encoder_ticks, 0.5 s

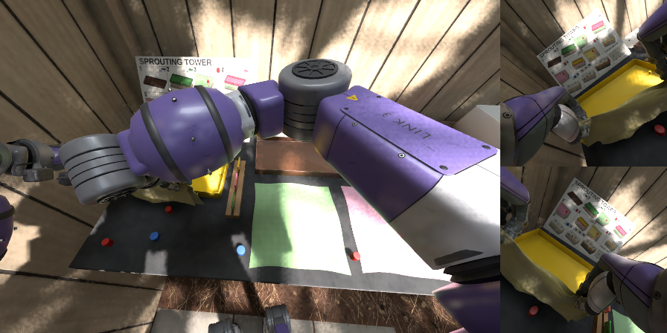R joints 115 -2 -96 103 52 -106 121, 439 113 128, 3 0 -100, 95 -31 3, 2, tips 15 30 124, 21 45 124, 5 48 125, -12 47 122. L joints 45 44 1 118 51 -87 4, 496 286 130, 4 -1 -100, -95 31 -4, 2, tips 15 -43 121, 21 -58 124, 4 -61 124, -13 -57 122. Torso joints 409. Base. Camera 168 -16 483, 61 -13 -78, -21 -98 0
3352,2024,950,3223,2644,846,3422,2,15,30,124,21,45,124,5,48,125,-12,47,122,2559,2546,2058,3395,2633,1054,2096,2,15,-43,121,21,-58,124,4,-61,124,-13,-57,122,409,0,0,2048

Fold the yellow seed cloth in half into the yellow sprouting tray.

3344,2042,948,3194,2639,879,3389,0,16,39,122,20,40,122,5,45,124,-12,47,122,2601,2529,2011,3349,2608,1058,2089,0,16,-44,121,21,-57,124,4,-61,124,-13,-57,122,408,0,0,2048
